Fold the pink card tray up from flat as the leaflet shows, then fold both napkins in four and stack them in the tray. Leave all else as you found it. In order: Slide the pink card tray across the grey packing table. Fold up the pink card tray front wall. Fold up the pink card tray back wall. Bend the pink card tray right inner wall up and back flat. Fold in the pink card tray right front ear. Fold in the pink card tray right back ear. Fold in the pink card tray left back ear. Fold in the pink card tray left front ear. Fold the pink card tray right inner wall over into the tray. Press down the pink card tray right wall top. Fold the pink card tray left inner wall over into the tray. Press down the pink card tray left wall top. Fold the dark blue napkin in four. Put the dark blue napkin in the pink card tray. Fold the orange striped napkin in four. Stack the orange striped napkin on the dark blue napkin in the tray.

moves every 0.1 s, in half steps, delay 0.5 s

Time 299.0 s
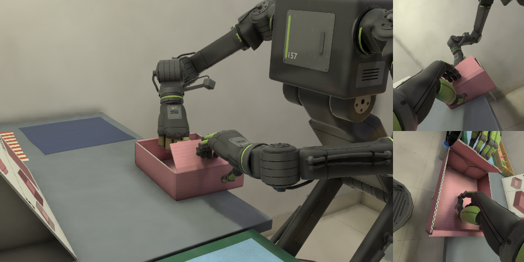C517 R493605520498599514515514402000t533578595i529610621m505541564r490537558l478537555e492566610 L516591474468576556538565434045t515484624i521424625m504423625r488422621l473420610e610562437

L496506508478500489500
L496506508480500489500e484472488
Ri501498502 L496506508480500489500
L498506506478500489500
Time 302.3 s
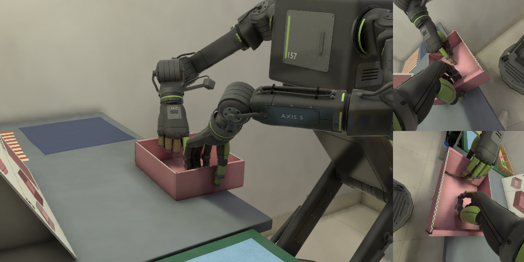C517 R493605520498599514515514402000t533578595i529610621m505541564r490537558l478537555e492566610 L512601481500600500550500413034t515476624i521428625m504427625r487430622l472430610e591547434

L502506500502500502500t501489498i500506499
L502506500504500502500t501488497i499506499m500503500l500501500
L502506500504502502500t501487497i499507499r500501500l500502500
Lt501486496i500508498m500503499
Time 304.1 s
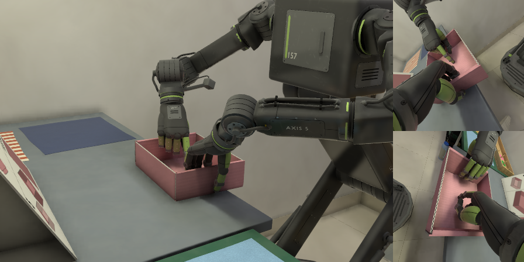C517 R493605520498599514515514402000t533578595i529610621m505541564r490537558l478537555e492566610 L513605480497600505549506413027t515474623i521432625m504431624r487432621l472433610e594549434

Lt501496500
Lt501495500r500503501
Lt502481495i499510498m500505499
L502500500t504467487i499518495m500509497r500504499
Lt505463483i499520494m500510497r501506498
L500500502t505463483i500520494m500511497r501506498l500502500
Ri500496502 L500500502i500520493r501505499l500503500
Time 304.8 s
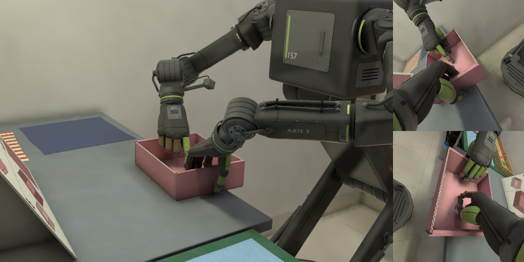C517 R493605520498599514515514402000t533578595i529610621m505541564r490537558l478537555e492566610 L513605480497600505549506413027t515473624i521431625m504431625r487432621l472433610e594550434

L500500502
Lr500504499
L500498504
Ri501497501 Lt504468484i499514495m500505498r500503499
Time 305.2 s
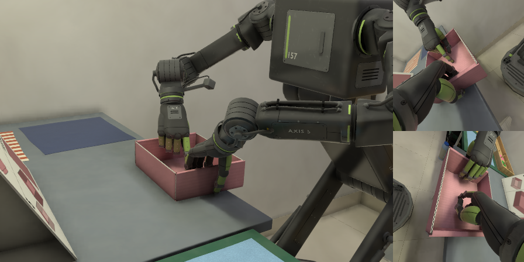C517 R493605520498599514515514402000t533578595i528610621m505541564r490537558l478537555e492566610 L513605480497600505549506413021t515470623i521434624m504433624r488434621l472433610e594550434

Ri501498501 Lt504466483i498517494m500508497l500503500
L498498506
L498498504
Ri500498500
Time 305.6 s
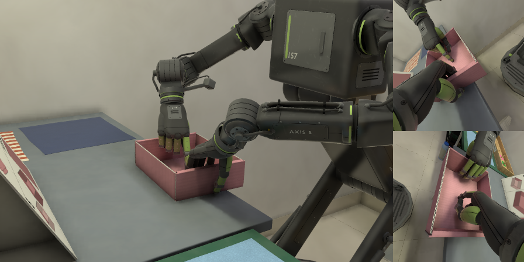C517 R493604519498599514515514402000t533578595i528609622m505541564r490537558l478537555e492566610 L513606479497600505550506413012t515466622i522439623m504438623r488438620l472435610e595550434

Ri501499500 L496498506
L498496506t505467483i501515495m501506499r500500501l500503500
hold
Ri500498501 L498498506
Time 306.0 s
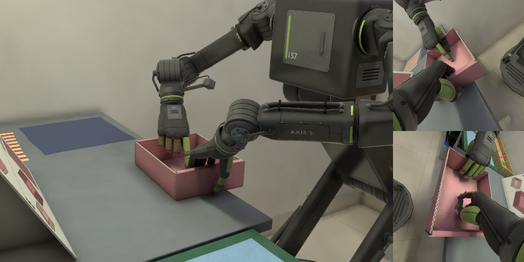C517 R493604519498599514515514402000t533578595i529609622m505541564r490537558l478537555e492566610 L514606478497600505550506413006t515463622i520443623m504442622r488440619l472438610e595550433

L500498504t504467482i498516493m500507497r500502500l501502500
Ll501503499
hold
Ri500497501 Lr500503499
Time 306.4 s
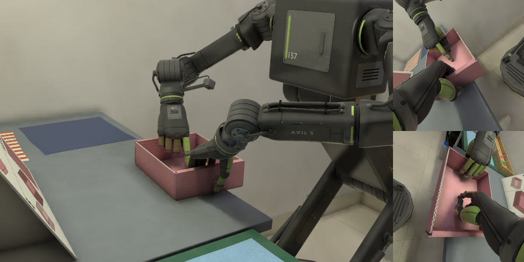C517 R493605520498599514515514402000t533578595i529610621m505541564r490537558l478537555e492566610 L514606478497600505550506413003t515461622i521443623m504442623r488440620l472440610e595550433

L500498502
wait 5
R502496506
R502478506
R502462502i500497501
